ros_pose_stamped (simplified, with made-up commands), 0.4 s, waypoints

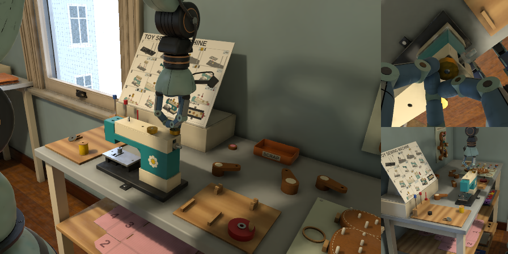R 406 -15 165, 1 0 -100, -96 -28 -1, 14, tips 0 -15 144, -14 7 130, -9 -11 137. Base. Camera -125 -429 435, 76 53 -37, 58 -81 5
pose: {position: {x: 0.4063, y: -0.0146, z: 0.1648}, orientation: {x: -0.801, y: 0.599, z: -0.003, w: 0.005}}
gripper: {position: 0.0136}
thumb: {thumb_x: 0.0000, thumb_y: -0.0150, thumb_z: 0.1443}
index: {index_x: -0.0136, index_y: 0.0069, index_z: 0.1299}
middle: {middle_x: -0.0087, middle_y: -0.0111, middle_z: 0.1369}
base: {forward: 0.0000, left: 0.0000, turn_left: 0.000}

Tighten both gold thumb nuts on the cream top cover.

pose: {position: {x: 0.4012, y: -0.0173, z: 0.1645}, orientation: {x: -0.799, y: 0.601, z: -0.001, w: 0.002}}
gripper: {position: 0.0407}
thumb: {thumb_x: 0.0000, thumb_y: -0.0292, thumb_z: 0.1471}
index: {index_x: 0.0262, index_y: 0.0176, index_z: 0.1478}
middle: {middle_x: -0.0288, middle_y: 0.0121, middle_z: 0.1469}
base: {forward: -0.0001, left: -0.0001, turn_left: 0.000}
